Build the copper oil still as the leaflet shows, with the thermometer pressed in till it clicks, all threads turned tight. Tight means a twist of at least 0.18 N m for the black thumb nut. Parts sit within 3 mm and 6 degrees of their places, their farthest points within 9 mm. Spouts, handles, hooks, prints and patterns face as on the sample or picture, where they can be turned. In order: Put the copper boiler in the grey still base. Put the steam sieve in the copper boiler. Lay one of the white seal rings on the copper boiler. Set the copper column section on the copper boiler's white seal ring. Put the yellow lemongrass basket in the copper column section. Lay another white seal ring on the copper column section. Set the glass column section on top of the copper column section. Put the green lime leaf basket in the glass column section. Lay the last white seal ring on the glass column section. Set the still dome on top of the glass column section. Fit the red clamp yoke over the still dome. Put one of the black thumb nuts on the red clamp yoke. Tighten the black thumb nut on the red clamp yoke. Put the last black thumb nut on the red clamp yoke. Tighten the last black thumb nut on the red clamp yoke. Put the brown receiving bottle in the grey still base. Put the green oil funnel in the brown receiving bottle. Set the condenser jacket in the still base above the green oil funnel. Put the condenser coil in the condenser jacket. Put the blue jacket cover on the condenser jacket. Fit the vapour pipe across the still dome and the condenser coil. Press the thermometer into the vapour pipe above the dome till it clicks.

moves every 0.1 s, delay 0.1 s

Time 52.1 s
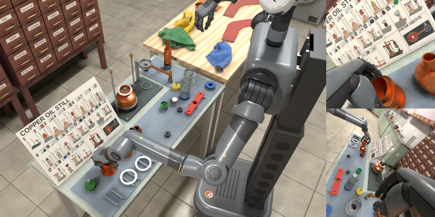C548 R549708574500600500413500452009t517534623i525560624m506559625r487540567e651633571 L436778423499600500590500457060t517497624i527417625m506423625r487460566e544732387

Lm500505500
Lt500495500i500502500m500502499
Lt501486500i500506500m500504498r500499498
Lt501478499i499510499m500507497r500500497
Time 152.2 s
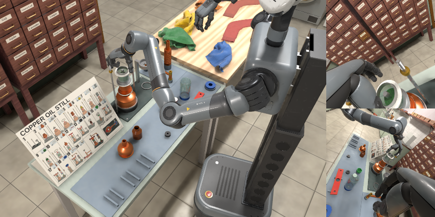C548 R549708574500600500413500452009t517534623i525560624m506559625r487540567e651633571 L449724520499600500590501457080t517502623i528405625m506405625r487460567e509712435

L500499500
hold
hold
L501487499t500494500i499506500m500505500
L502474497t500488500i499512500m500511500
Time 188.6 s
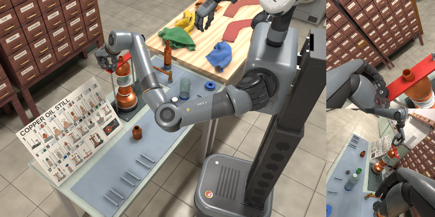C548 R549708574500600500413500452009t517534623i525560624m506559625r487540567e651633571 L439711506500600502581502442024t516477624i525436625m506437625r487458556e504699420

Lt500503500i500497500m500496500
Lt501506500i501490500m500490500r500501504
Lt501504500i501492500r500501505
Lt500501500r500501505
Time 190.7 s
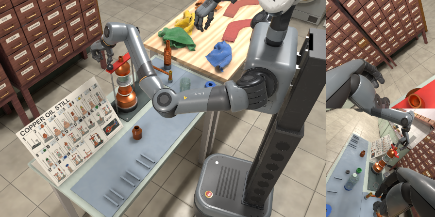C548 R549708575500600500412500452009t517534623i525560624m506559625r487540567e651633571 L435711515499600499584501446032t518475623i526427624m506426625r487460567e502696430

L505500474501498500500
L492501477500498499500t498505501
R498500500 L481501482499498499500t494503500
L476502493500498500500t493496499
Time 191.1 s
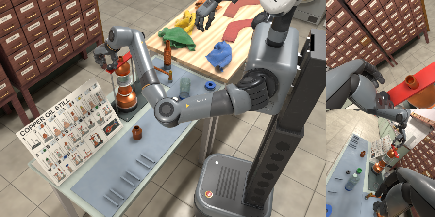C548 R550708574499600500412500452009t517534623i525560624m506559625r487540567e651634571 L435711506499600500586501448045t519488624i526427624m506426625r487460567e503697424

L476502507500498500500t495491499
L486502522t499490499
R501501503 L502501533500499500500t501491499
L517499523500498501500t503494500
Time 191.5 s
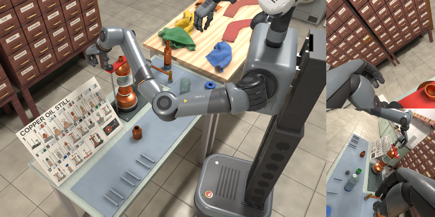C548 R548708574500600500413500451009t517534623i525560624m506559625r487540567e651634571 L429712513500600500587500451035t512478623i526427624m506426625r487460567e502694433

R503500501 L526499501500498501500t504498500
L520500482500498500500t503502501
L506500474501498500500t502503501
L493501476500498500500t499506501
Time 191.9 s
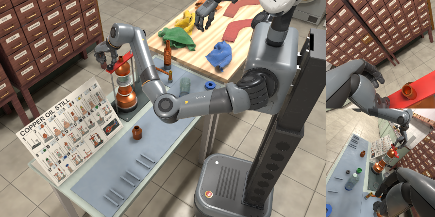C548 R550708574499600500412500452009t517534623i525560624m506559625r487540567e651634571 L437711512499600500588501452032t520475623i526427624m506426625r487460567e502697428

R498500499 L483502480499498500500t494505500
L476502491500498499500t493498499
L474502505500498499500t495491499
L484502521500498500500t499489499
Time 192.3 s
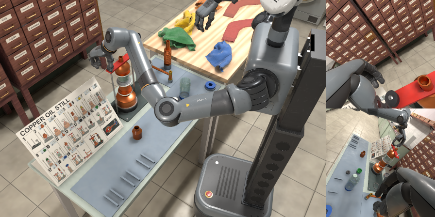C548 R549708573499600500413500451009t517534623i525560624m506559625r487540567e651634571 L431711505499600500590501456045t514488624i526427624m506426625r487460567e503697425

R500501503 L499500534t501490499
L515499525500499501500t503493499e500498511
R504499502 L527499503500498501500t504498500e501506488
R502499498 L521499483500498500500t503502501
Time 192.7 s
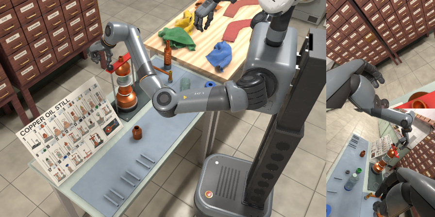C548 R549708575500600500413500452009t517534623i525560624m506559625r487540567e651634571 L434712514499600499591501458033t515476623i526427624m506426625r487460567e502696431

L508500474500498500500t502503501
L496501476500498499500t499505501
R498500500 L489502481500498499500t495504500
L485502487500498500500t494498500
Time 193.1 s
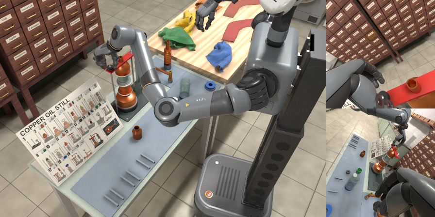C548 R550708574499600500412500452009t517534623i525560624m506559625r487540567e651634571 L436711506499600500592501461043t519486624i526427624m506426625r487460567e503698424

R497500499 L484502492500498500500t495494499
L489501491t497492499
R500500501 L500500488500499500500t499493499
R502500501 L512500495500498500500t502498500
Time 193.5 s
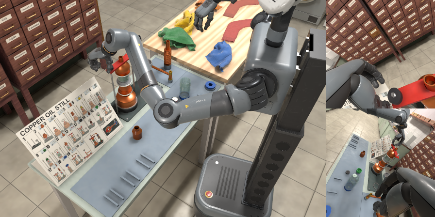C548 R548708574500600500413500451009t517534623i525560624m506559625r487540567e651634571 L432712501499600500593501463036t515480623i526427624m506426625r487460567e503698422

L520500511500498500500t502500500
L518501517
L509500511t501501500
L503501504
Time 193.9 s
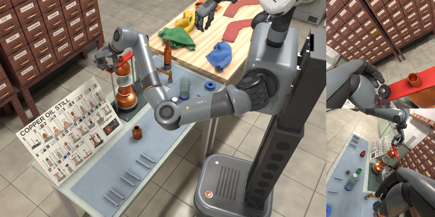C548 R549708574500600500413500452009t517534623i525560624m506559625r487540567e651634571 L439712506499600500594501465036t517479623i526427624m506426625r487460567e503699423

hold
hold
hold
L500499503
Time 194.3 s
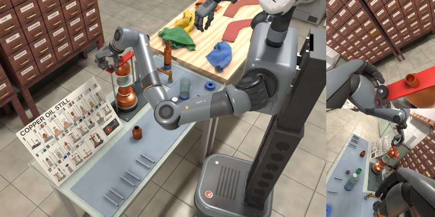C548 R549708574500600500413500452009t517534623i525560624m506559625r487540567e651634571 L439712506499600500594501465037t517480623i526427624m506426625r487460567e503699423

L499499517
L498500527
L491499517
L486499500
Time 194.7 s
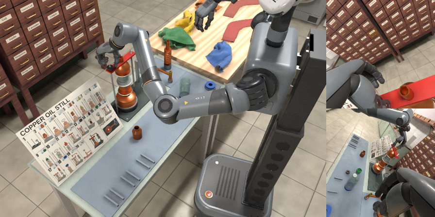C548 R549708574500600500413500452009t517534623i525560624m506559625r487540567e651634571 L438712513499600500593501465037t517480623i526427624m506426625r487460567e503698429

L494500488
L503500483
L501500480
R500499498 L494500478t495502500
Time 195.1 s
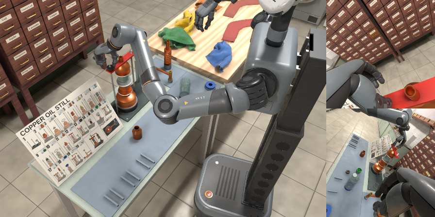C548 R549708575500600500412500452009t517534623i525560624m506559625r487540567e651634571 L437712509499600500593501464035t523478623i526427624m506426625r487460567e503698427

L486501480499499500500t492502500
R498499497 L481501481t488500500
R496499496 L486501476t485496500e500496487
L496502473t482490499
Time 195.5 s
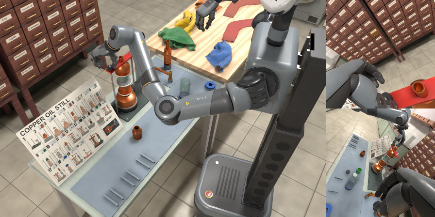C548 R550708575499600500412499452009t517534623i525560624m506559625r487540567e651634571 L434711507499600500594501465047t528490624i526427624m506426625r487460567e503698426

L510502488t485486498
L523501515t499495499
R504501503 L518499537t505500500
R506502506 L504498545499501500500
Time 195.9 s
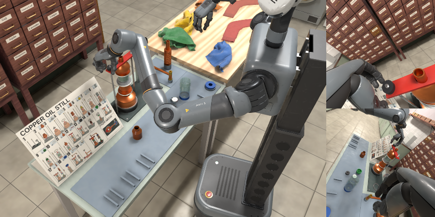C548 R548708572500600501413500451009t517534623i525560624m506559625r487540567e650633572 L438712503499600500594501466035t512478623i526427624m506426625r487460567e504699421

R503501504 L490500526t504501501
L484501500
R497498496 L491501483t501500500
R498498496 L501500478
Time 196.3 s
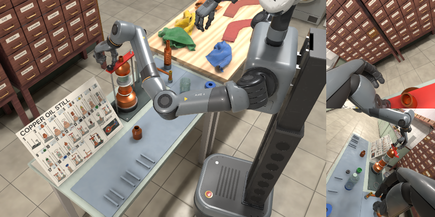C548 R549708574500600500413500452009t517534623i525560624m506559625r487540567e651634571 L435712512499600499594500465036t519479624i526427624m506426625r487460567e502697430

L502500479
R501500500 L496500479t492506500
R499499497 L487500478t491508501
L481501477500499500500t487507501
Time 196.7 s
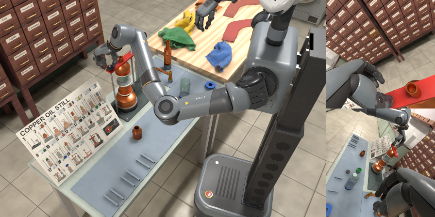C548 R550708576499600500412499452009t517534623i525560624m506559625r487540567e651634571 L436712509499600500593501464035t529478623i526427624m506426625r487460567e503698426

R497499494 L486501472t483505500
R497499494 L495502469t478501499
R497498493 L505502479t474499499e501501486
R496498492501499500500 L512502498t480493498
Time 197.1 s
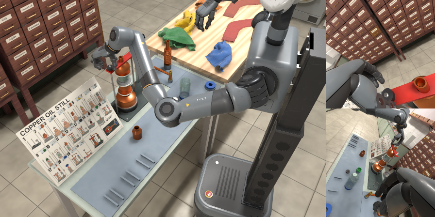C548 R549708574499600500413499451009t517534623i525560624m506559625r487540567e651634571 L435712501499600500594501467042t513485623i526427624m506426625r487460567e504699421

R499499498 L513502512t501496500
R504501507499501500500 L509500517t508497501
R505501508 L505499514499501500500
R503500502 L502500505
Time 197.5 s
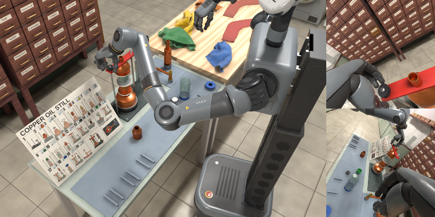C548 R549708575499600500413499451009t517534623i525560624m506559625r487540567e651634571 L439712506499600499594501466038t515481624i526427624m506426625r487460567e503699423

hold
R498499496 L498500495t501500500
L499500497
R499501501 L501500500t501496500i500502501m500503500
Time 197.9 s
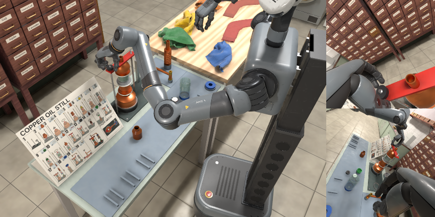C548 R549708574500600500412500452009t517534623i525560624m506559625r487540567e651634571 L439713505499600500594501465037t517480624i526427624m506426625r487460567e503699424

Lt500494500i500504500m500505500
L500499499i500505500m500505500
Lt500495500i499506500m500505500
R500499499 Lt500500499m500505500
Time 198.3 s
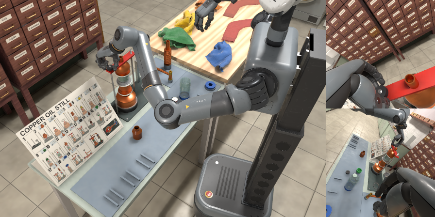C548 R549708574500600500412500452009t517534623i525560624m506559625r487540567e651634571 L439712506499600500594501465027t517475624i525431625m506432625r487460567e503699423

Li500505500m500505500
Li499506500m500500499
Li499506500m500500499
Lt500493499i500504499m500505498
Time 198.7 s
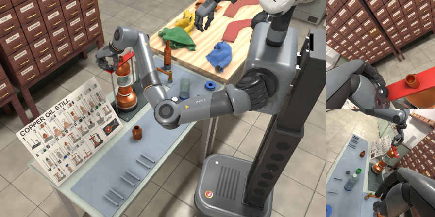C548 R549708574500600500412500452009t517534623i525560624m506559625r487540567e651634571 L439712506499600500594501465026t517477623i525436625m506433625r487460567e503699423

Lt502479495i499509496m500512496r500500497
Lt503467488i499516493m500517493
Lt504463485i499518492m500520491r500500497
Li498520493m500515494r500500497
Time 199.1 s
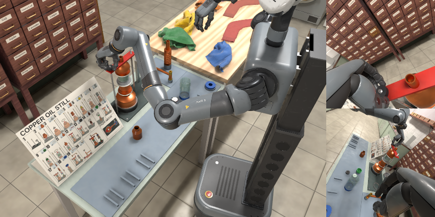C548 R549708574500600500412500452009t517534623i525560624m506559625r487540567e651634571 L439712506499600499594501465019t516473623i525436624m506438623r487460564e503699423

Li498520492r500500497
Lt505465485r500500497
Lt505467487i498519493m500514494r500500497
Lt504474491i499515495m500511496
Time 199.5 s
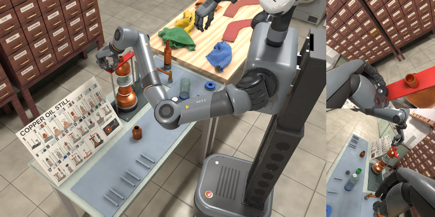C548 R549708574500600500412500452009t517534623i525560624m506559625r487540567e651634571 L439712506499600500594501465019t516473623i525436624m506438624r487460561e503699423

L500500500500501500500t504475492m500510496r500499497
L500500500500507500500
L500500500500514500500
L500500500500517500500r500499499
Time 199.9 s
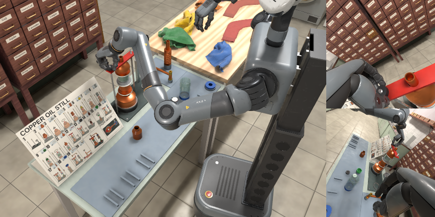C548 R549708574500600500412500452009t517534623i525560624m506559625r487540567e651634571 L439712506499600499589501455019t518473623i525436625m506438624r487459558e504699422

L500500500500517500500t501473490i499516494m500511495
L500500500501517500500t500469488i499518493m500512494r500499499
L500500500501516500500t500466486i498521492m500513494r500499499
L501500501500513500500t499464485
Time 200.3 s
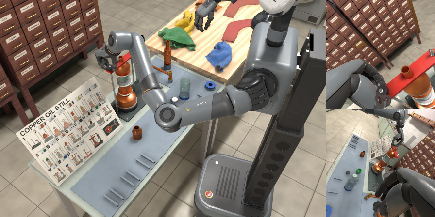C548 R549708574500600500412500452009t517534623i525560624m506559625r487540567e651634571 L439712505499600500576501435018t522473623i525435625m506440623r486458557e504699420

L501500501500509500500t498465485i498522492
L501500501500507500500
L500500501500498500500
hold
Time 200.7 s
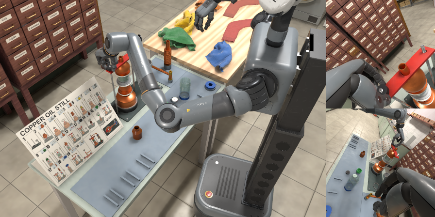C548 R549708574500600500412500452009t517534623i525560624m506559625r487540567e651634571 L439712505499600500570501429018t522472623i525435625m506440623r486457556e504699419

Lt497465485
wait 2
Lt497478493i499513496m500508497
Lt499496499i500502499m500502499
Lt500501500i500499500m500499500
Lt500501500i500499500m500499500
Lt499501500i500498500m500498500
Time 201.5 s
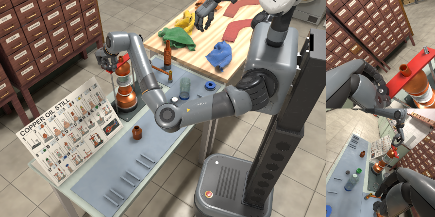C548 R549708574500600500412500452009t517534623i525560624m506559625r487540567e651634571 L439712506499600500573501431022t522475624i525434625m506439624r486457556e504699420

L501500500t499502500i500497500m500497500
Lt498505500i501494500m500491500r500501503
Lt496504500i500496500m500490501r500502506
Lt497501500r500503507
Lm500498501r500502506
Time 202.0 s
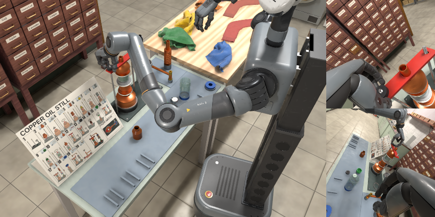C548 R549708574500600500412500452009t517534623i525560624m506559625r487540567e651634571 L439712506499600500572501431033t519479624i526429625m506429624r487459560e504699420

L499497499t499498500r500500505
L499491499t499499500
L500487499
R500500500 L501487500r500500501
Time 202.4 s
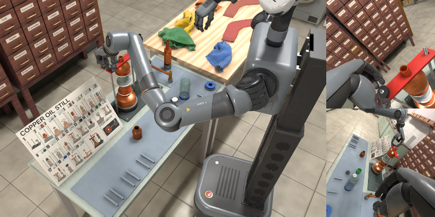C548 R549708574500600500412500452009t517534623i525560624m506559625r487540567e651634571 L439711506499600500572501431032t517478624i526429625m506429625r487460566e503698420

L500489500
L500494500
hold
L500500501
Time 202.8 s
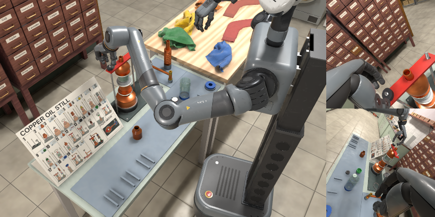C548 R549708574500600500412500452009t517534623i525560624m506559625r487540567e651634571 L439706505499600500572501431032t517478624i526429625m506429625r487460567e503696420

hold
L503497500t500504500i500496500m500496500
L509489499500499500500
L519487498500496500500
L534496498500492500500
